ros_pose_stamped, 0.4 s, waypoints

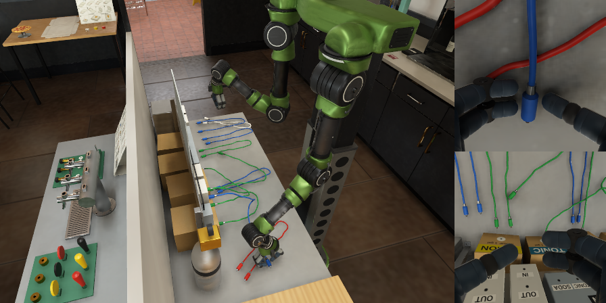R 316 -420 350, 0 18 -98, -20 96 17, 23, tips 0 -21 130, 12 20 130, -12 19 130. L 279 325 1, -1 8 -100, -100 -6 0, 22, tips 0 20 129, 12 -20 131, -12 -19 130. Base. Camera 591 911 1229, -17 -73 -66, -97 25 -2
right_pose: {position: {x: 0.3161, y: -0.4201, z: 0.3502}, orientation: {x: -0.102, y: 0.991, z: 0.089, w: 0.009}}
right_gripper: {position: 0.0228}
right_thumb: {thumb_x: 0.0000, thumb_y: -0.0206, thumb_z: 0.1297}
right_index: {index_x: 0.0115, index_y: 0.0196, index_z: 0.1302}
right_middle: {middle_x: -0.0115, middle_y: 0.0190, middle_z: 0.1304}
left_pose: {position: {x: 0.2790, y: 0.3246, z: 0.0006}, orientation: {x: -0.728, y: 0.685, z: 0.029, w: 0.027}}
left_gripper: {position: 0.0223}
left_thumb: {thumb_x: 0.0000, thumb_y: 0.0201, thumb_z: 0.1289}
left_index: {index_x: 0.0115, index_y: -0.0198, index_z: 0.1305}
left_middle: {middle_x: -0.0115, middle_y: -0.0189, middle_z: 0.1302}
base: {forward: 0.0000, left: 0.0000, turn_left: 0.000}

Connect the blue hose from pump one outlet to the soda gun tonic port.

right_pose: {position: {x: 0.3162, y: -0.4199, z: 0.3502}, orientation: {x: -0.102, y: 0.991, z: 0.088, w: 0.009}}
right_thumb: {thumb_x: 0.0000, thumb_y: -0.0214, thumb_z: 0.1296}
right_index: {index_x: 0.0115, index_y: 0.0197, index_z: 0.1301}
right_middle: {middle_x: -0.0115, middle_y: 0.0189, middle_z: 0.1305}
left_pose: {position: {x: 0.2793, y: 0.3246, z: -0.0017}, orientation: {x: -0.728, y: 0.684, z: 0.028, w: 0.027}}
left_gripper: {position: 0.0094}
left_thumb: {thumb_x: 0.0000, thumb_y: 0.0133, thumb_z: 0.1295}
left_index: {index_x: 0.0115, index_y: -0.0117, index_z: 0.1304}
left_middle: {middle_x: -0.0115, middle_y: -0.0113, middle_z: 0.1302}
